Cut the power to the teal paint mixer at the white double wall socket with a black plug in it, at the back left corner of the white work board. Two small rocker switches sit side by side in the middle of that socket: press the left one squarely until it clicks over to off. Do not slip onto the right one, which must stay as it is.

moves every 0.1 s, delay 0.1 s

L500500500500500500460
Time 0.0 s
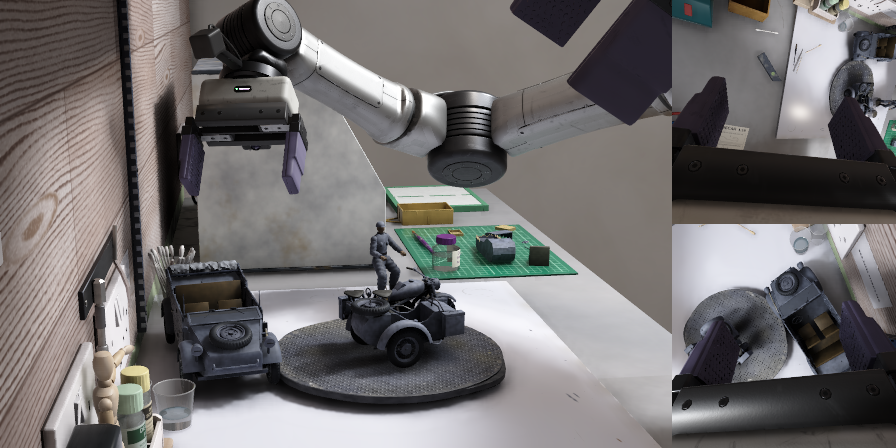C514 R474548485493578438401504516094e540547553 L529511374443580519490470595094e581510297

L496505502498499501460
L490512506495498503460
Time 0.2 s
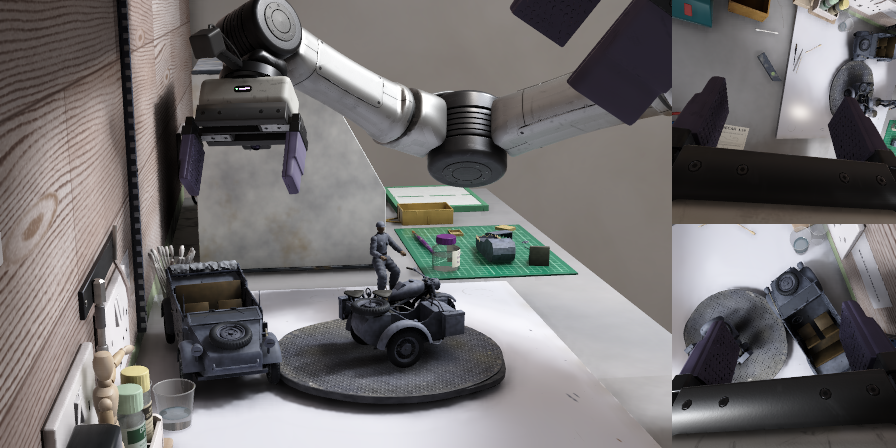C514 R474548485493578438401504516094e540547553 L528511374443580518490471595094e581511298

L482523512492497505500
L475531517489496508500
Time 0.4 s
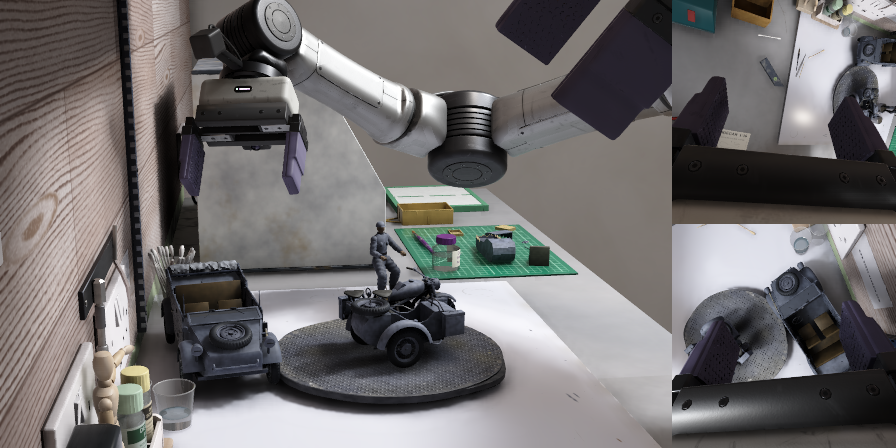C514 R474548485493578438401504516094e540547553 L525515376440579513489476596086e576512300

L471536519488495510460
L470536519489495512460
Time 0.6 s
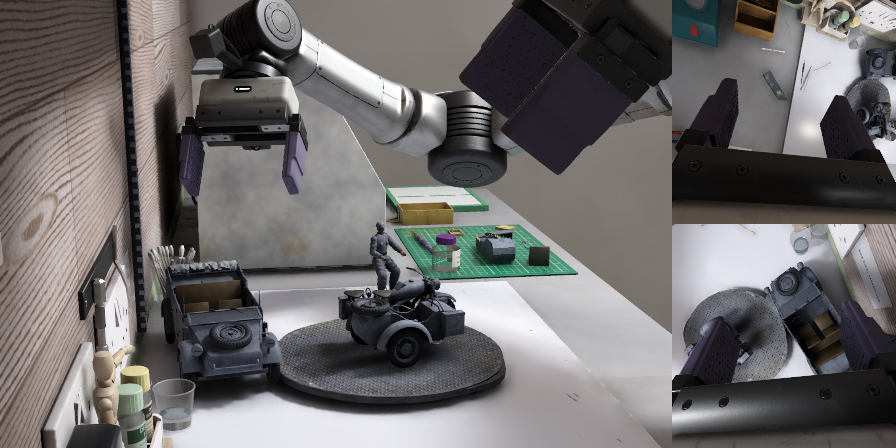C514 R474548485493578438401504516094e540547553 L519523380434575504487484598068e569515304

L469536518490496513460
L469535518491496514460
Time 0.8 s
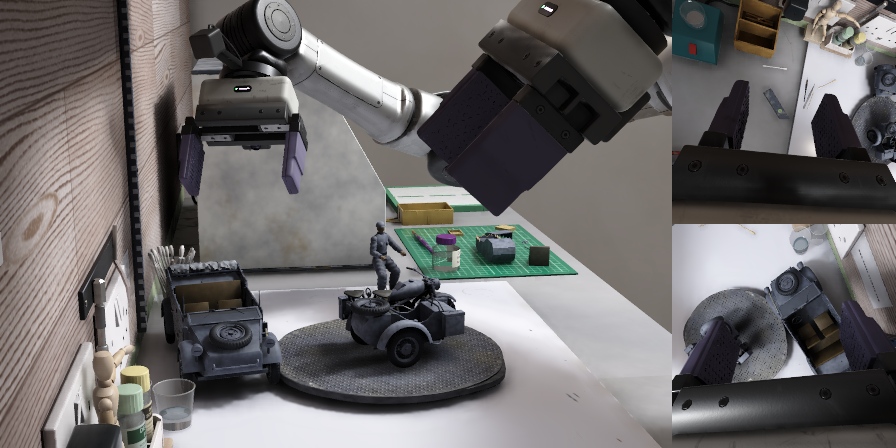C514 R474548485493578438401504516094e540547553 L512530384428569497485489598050e563520309

L469534518492496515460
L468534518493496517460
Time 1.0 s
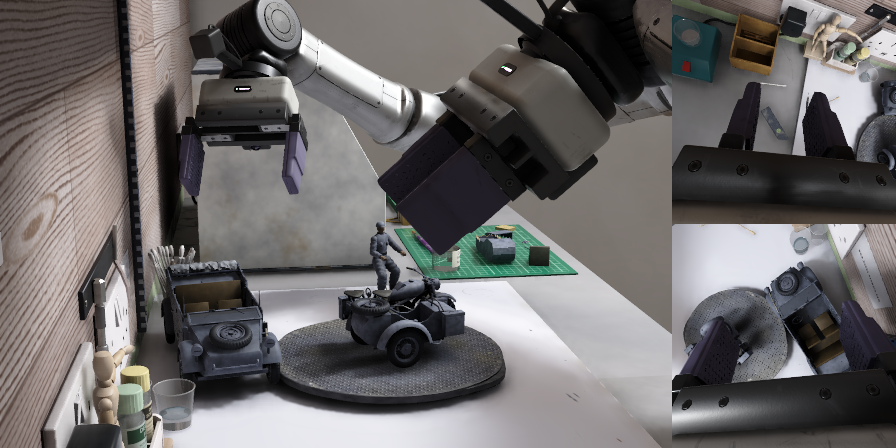C514 R474548485493578438401504516094e540547553 L506537388421561491483493598032e558525314

L469533517494497518500
L469533517494498518500
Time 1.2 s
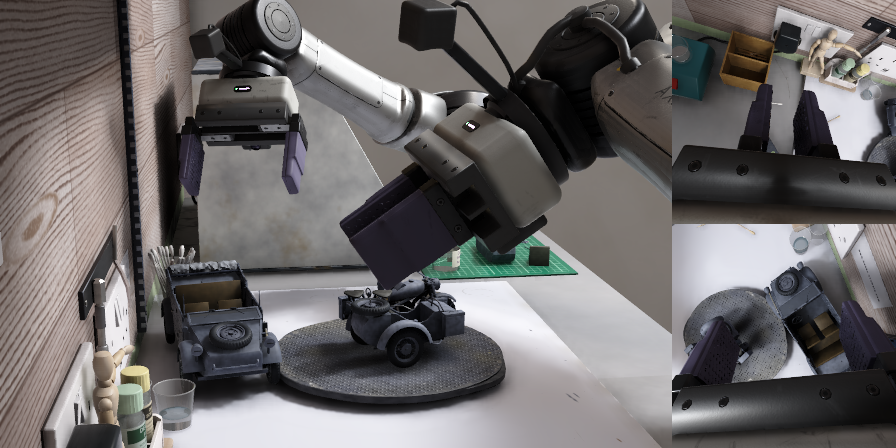C514 R474548485493578438401504516094e540547553 L500544391415550486481496598014e555531318

L469532516494500519500
L468532516494501520500
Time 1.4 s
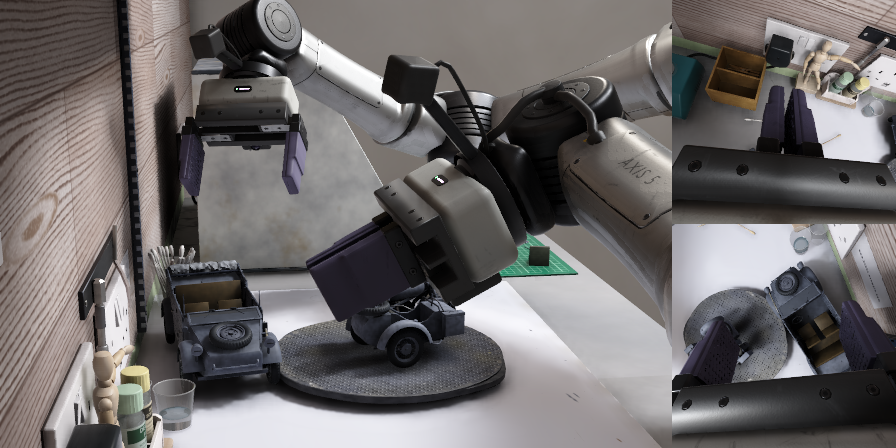C514 R474548485493578438401504516094e540547553 L495549394411542484481497598001e554534320

L468531515495502521500
L469531516495504522500
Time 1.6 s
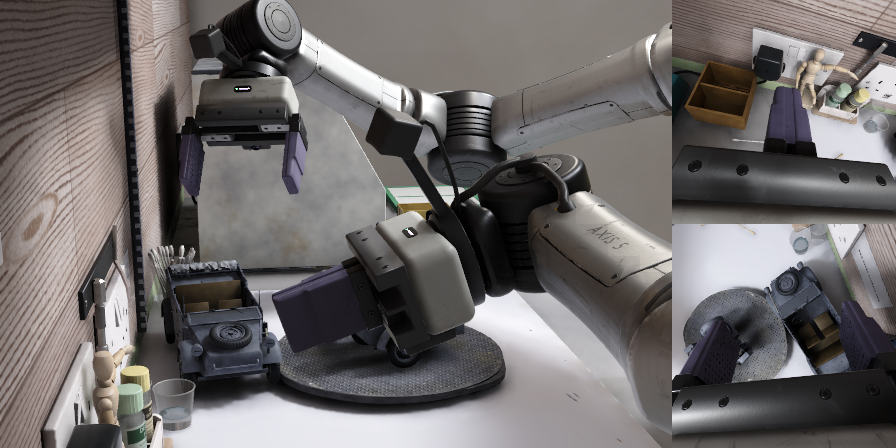C514 R474548485493578438401504516094e540547553 L487557398404524484483499598000e551542326

L473526514496505520500
L479521511497505516500e497514513
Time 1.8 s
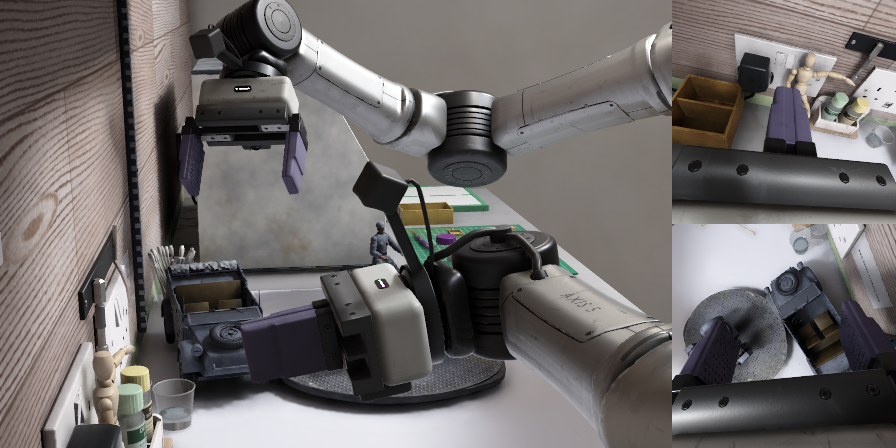C514 R474548485493578438401504516094e540547553 L481562401401509486486499599000e551546330

L487512506498504510500e498506507
L494505502
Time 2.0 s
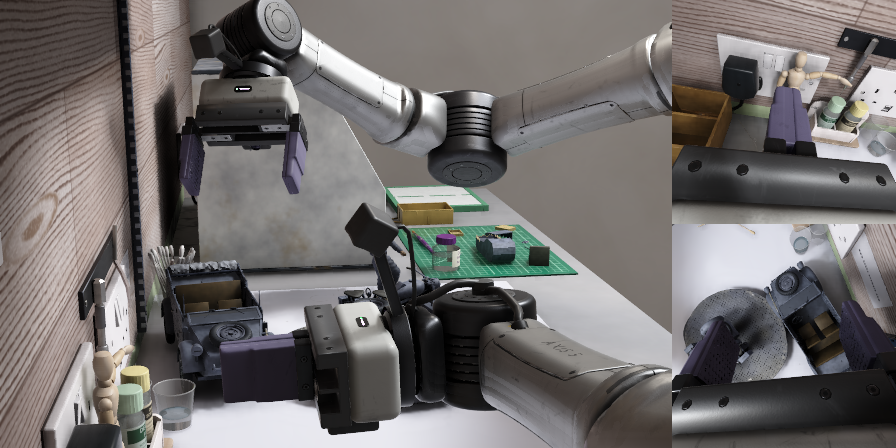C514 R474548485493578438401504516094e540547553 L478565403401501489489500599000e550548332

hold
L500501499500500500500
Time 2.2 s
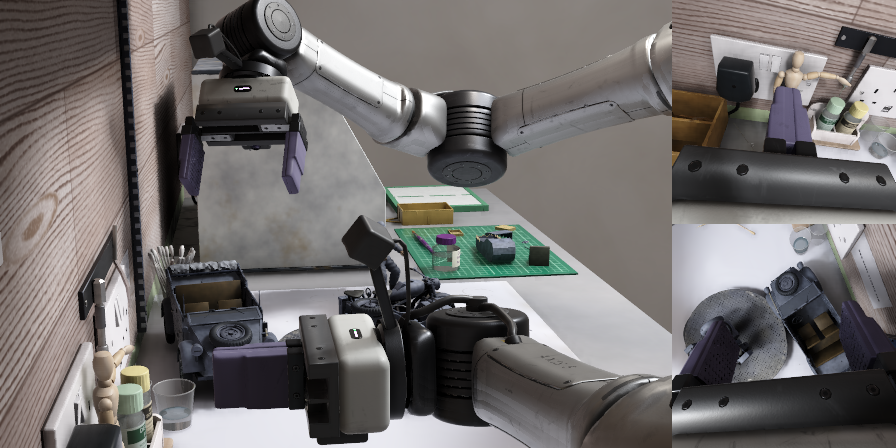C514 R474548485493578438401504516094e540547553 L478565403401500490490500599000e550548332

hold
hold
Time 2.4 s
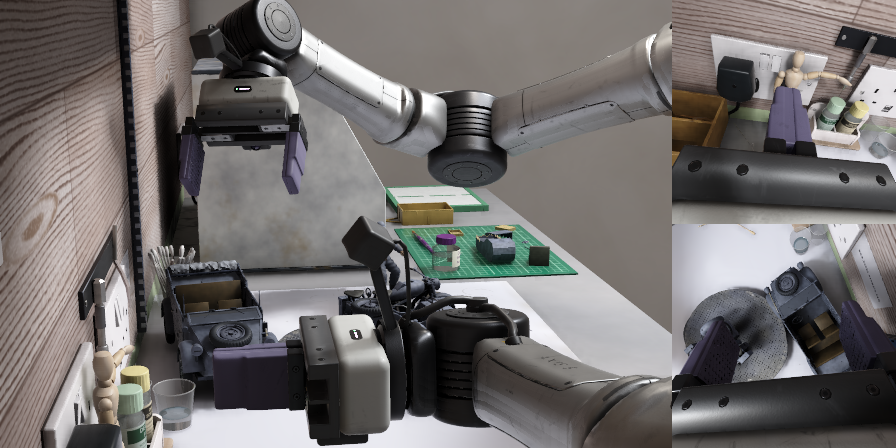C514 R474548485493578438401504516094e540547553 L478566403401500490490500599000e550548332

L496498496
L490496491
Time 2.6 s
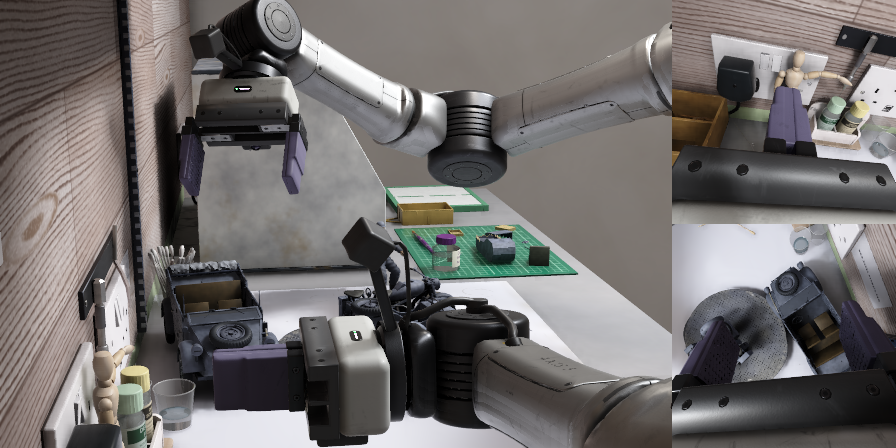C514 R474548485493578438401504516094e540547553 L477565402401500490490500599000e550548332

L484494485501500501500
L481493483
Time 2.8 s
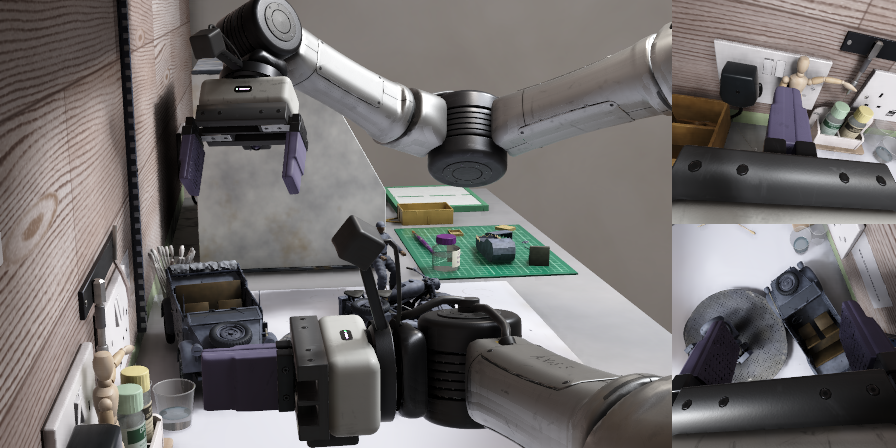C514 R474548485493578438401504516094e540547553 L474564399401500490490500599000e551547330

L480493485
L479495487
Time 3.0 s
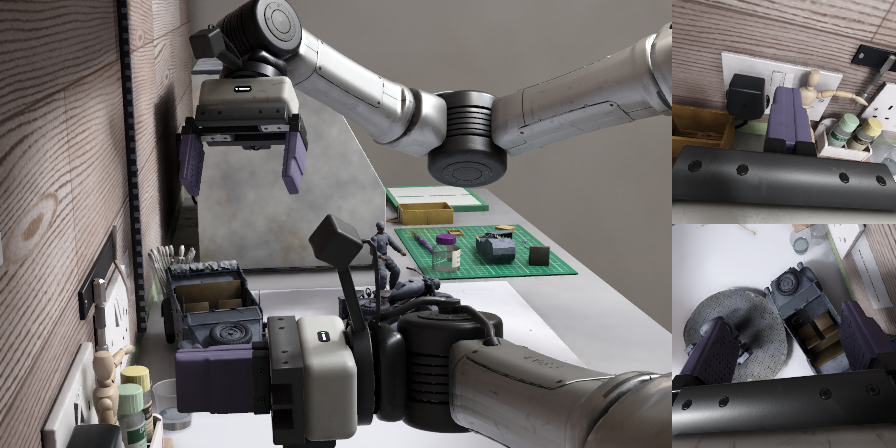C514 R474548485493578438401504516094e540547553 L470563396401499490490499599000e551545329

L478497491
L476499495
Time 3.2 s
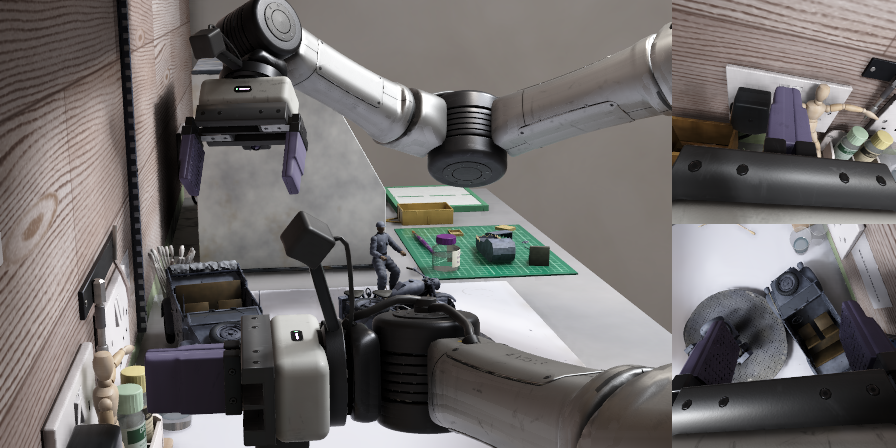C514 R474548485493578438401504516094e540547553 L466562394401499490490499599000e550544329

L478499498
L483500499e493494506
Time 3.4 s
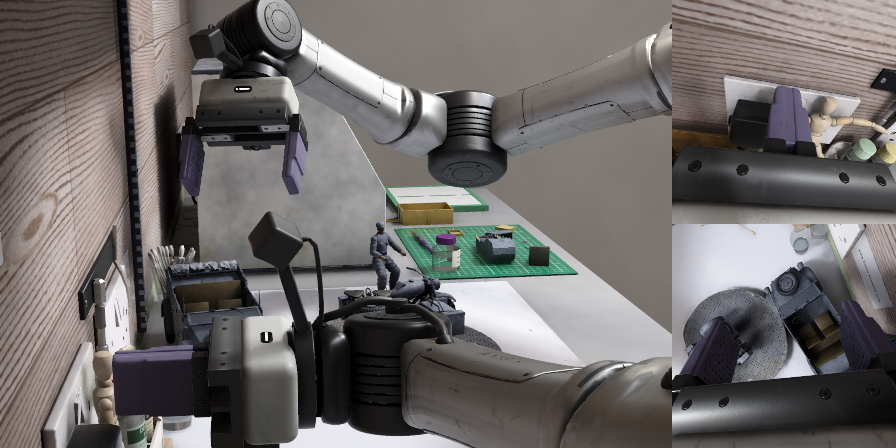C514 R474548485493578438401504516094e540547553 L461562393401499490490499599000e549544331

L488500499e495495504
L492500499
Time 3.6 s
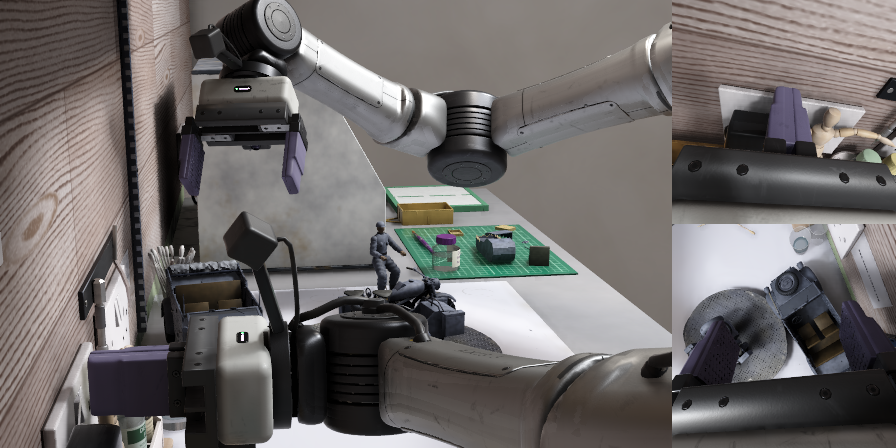C514 R474548485493578438401504516094e540547553 L458562393401499490490499599000e548542332

L494500499
L495500499
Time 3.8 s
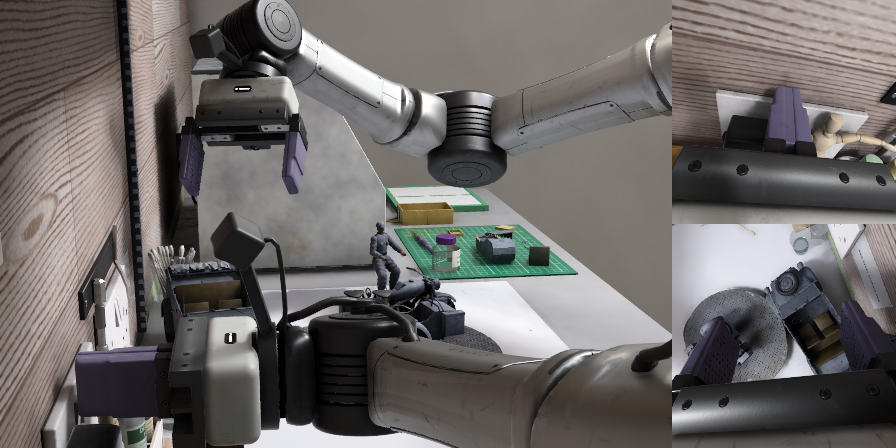C514 R474548485493578438401504516094e540547553 L457562393401499490490499599000e547542332

L495500499
hold
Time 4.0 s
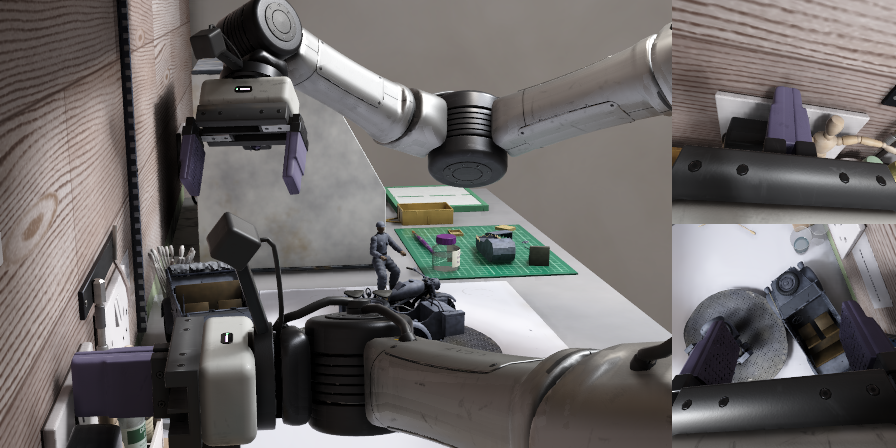C514 R475549485493578438401504516094e540547553 L457562393401500490490499599000e547542332

hold
L497500500
L504500500
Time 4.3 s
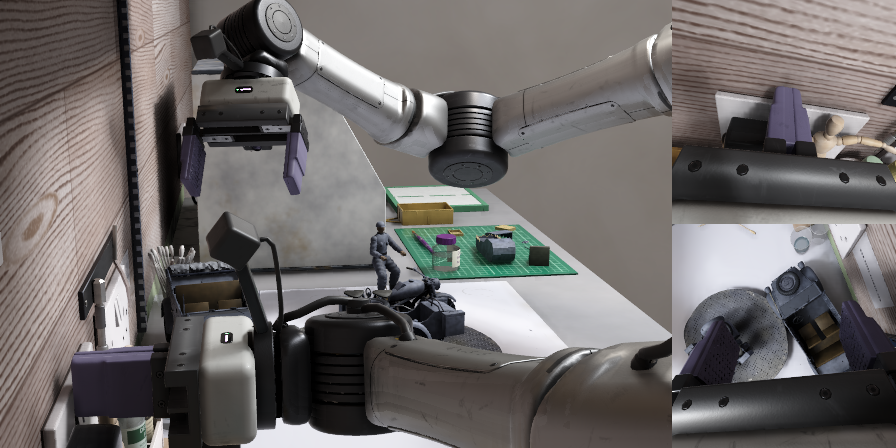C514 R475549485493578438401504516094e540547553 L457562393401500490490499599000e547542332

L514500501500500500540
L527500503500500500540
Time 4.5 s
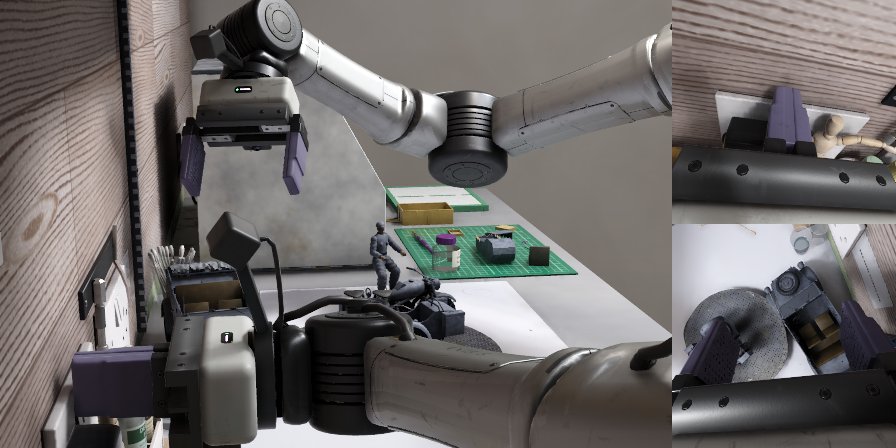C514 R474548485493578438401504516094e540547553 L458562393401500490490499599000e548543331

L536501504499500500540
L541501504499500500540
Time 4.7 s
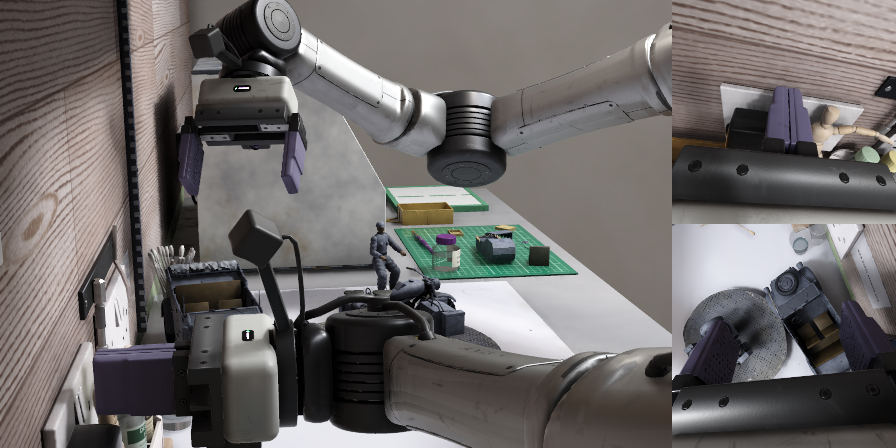C514 R474548485493578438401504516094e540547553 L464562394401500490490499599008e550544329

L542500504500500500540
L540500504500500500540e510504490
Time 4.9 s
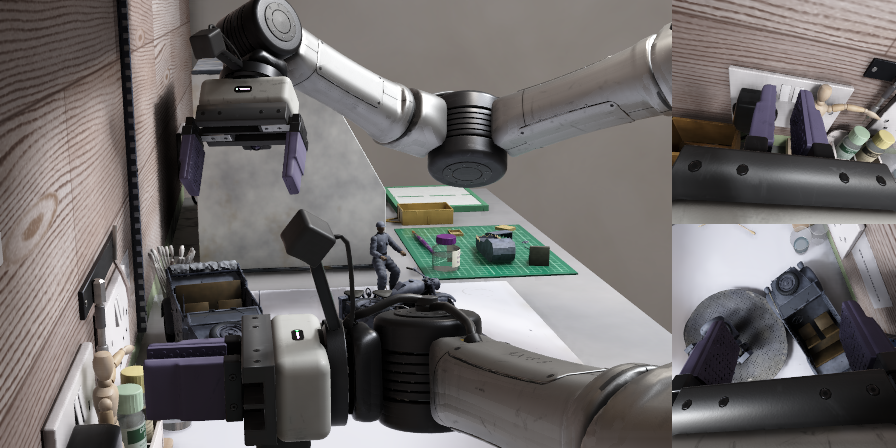C514 R474548485493578438401504516094e540547553 L472562395401500490490500599026e553545326

L535501503500500500540e508502492
L527500502500500501540
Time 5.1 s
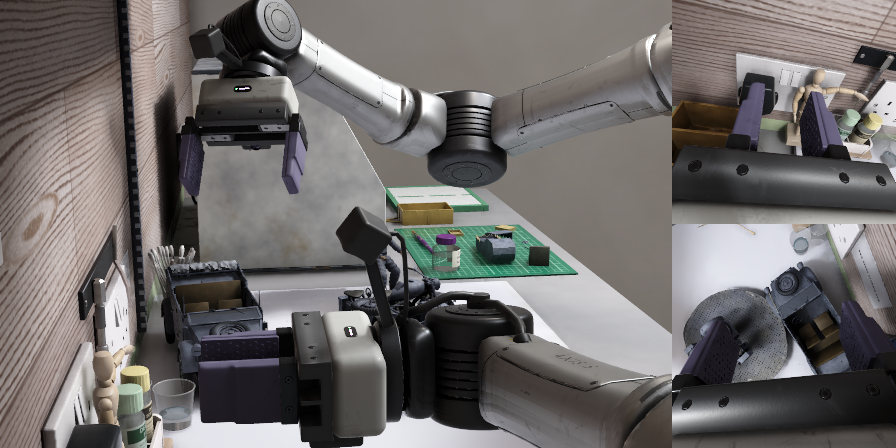C514 R474548485493578438401504516094e540547553 L481562396400500490490500600044e554545325

L520500502500500501540
L511500502500500500536
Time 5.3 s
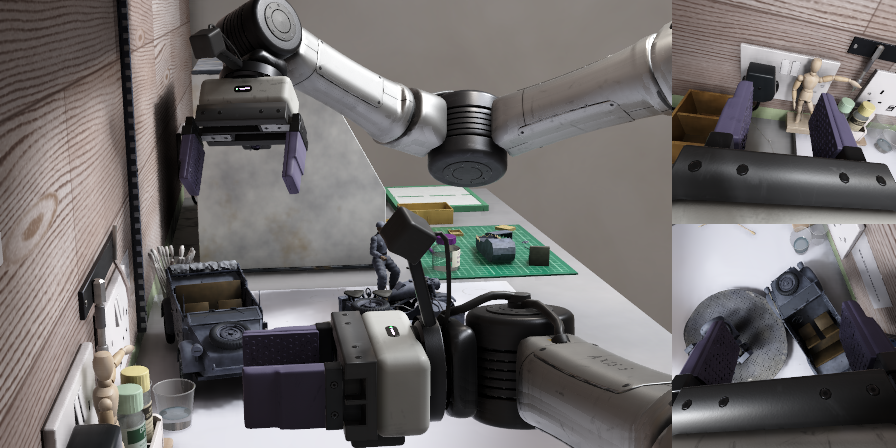C514 R474548485493578438401504516094e540547553 L486562396401499490490500600062e556546324

L504500501
hold
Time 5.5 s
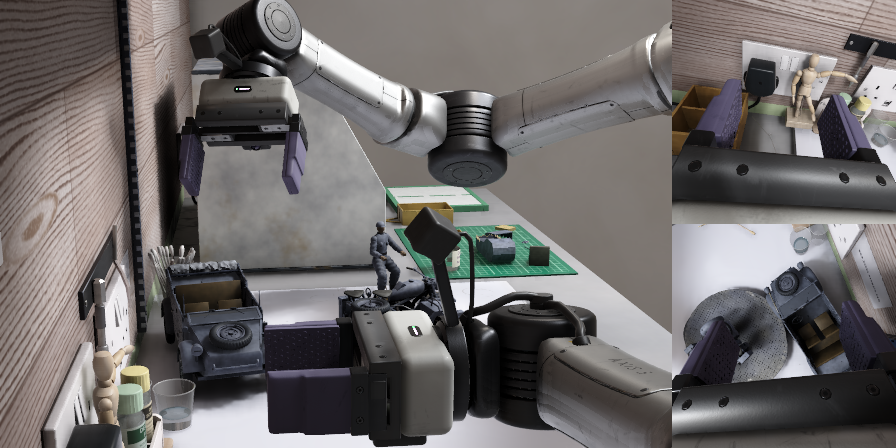C514 R474548485493578438401504516094e540547553 L488562396400500490490500600080e556546324

hold
hold
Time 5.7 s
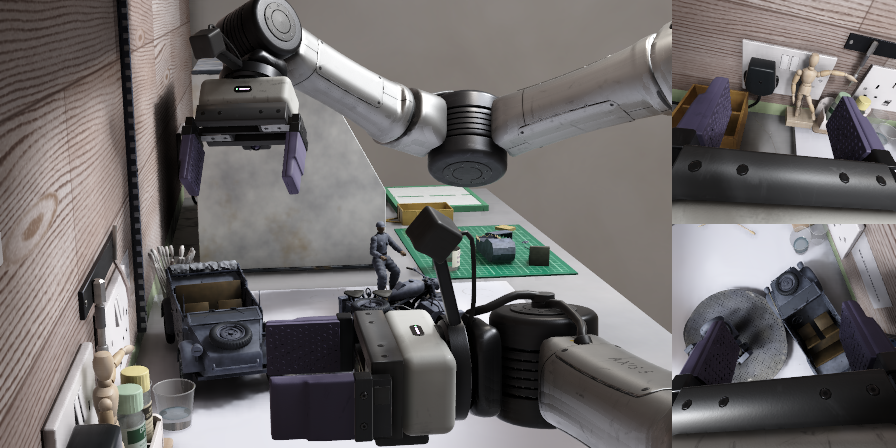C514 R474548485493578438401504516094e540547553 L487562396400500490490500600094e556546324

hold
hold
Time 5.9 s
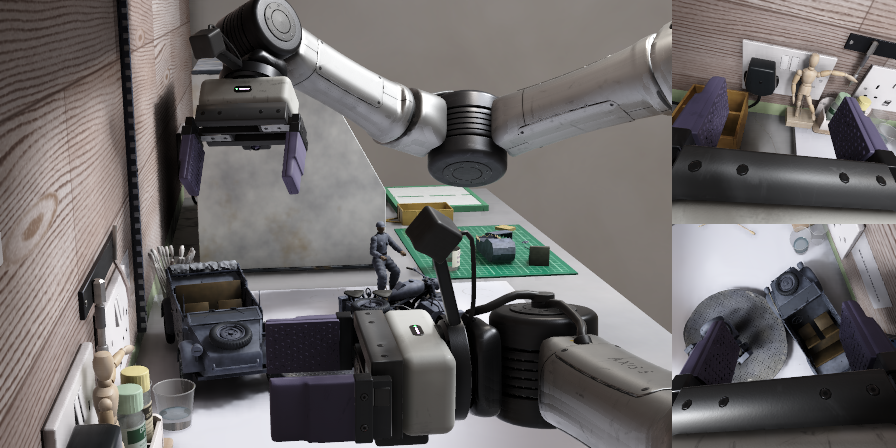C514 R474548485493578438401504516094e540547553 L488562396400500490490500600094e556546324

hold
hold
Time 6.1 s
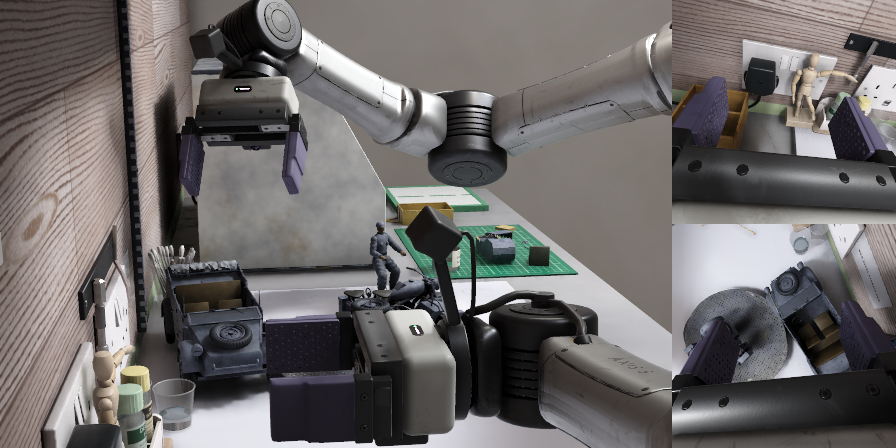C514 R474548485493578438401504516094e540547553 L487562396400500490490500600094e556546324

hold
hold
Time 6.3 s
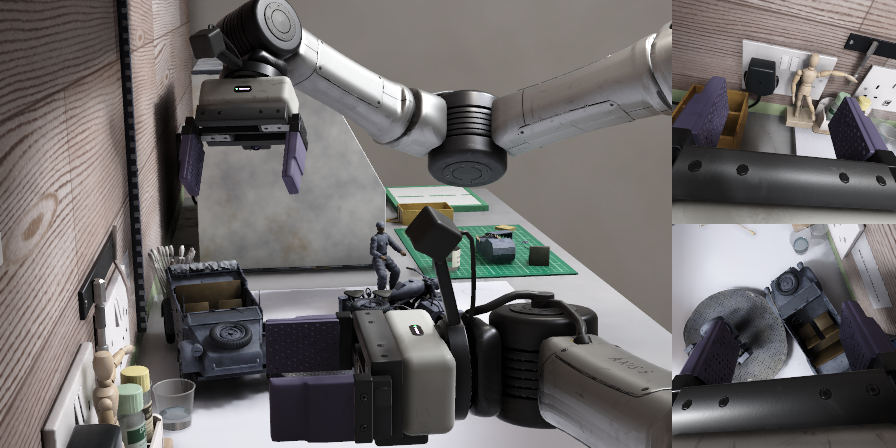C514 R474548485493578438401504516094e540547553 L487562396400500490490500600094e556546324

hold
hold
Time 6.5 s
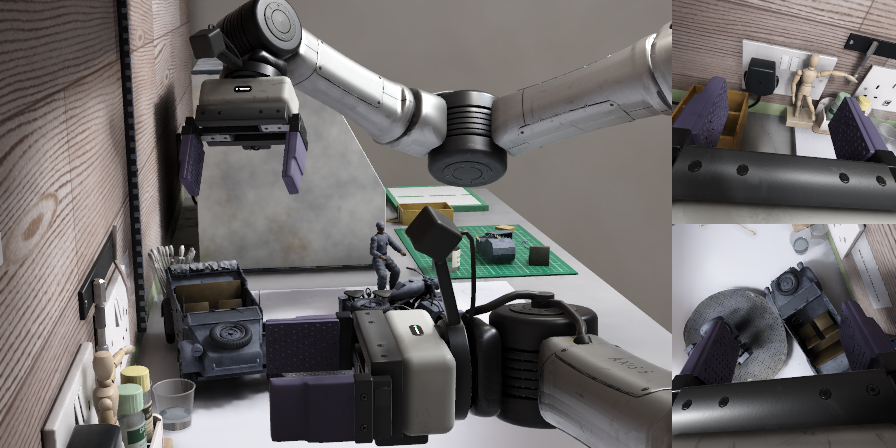C514 R474548485493578438401504516094e540547553 L487562396400500490490500600094e556546324

done
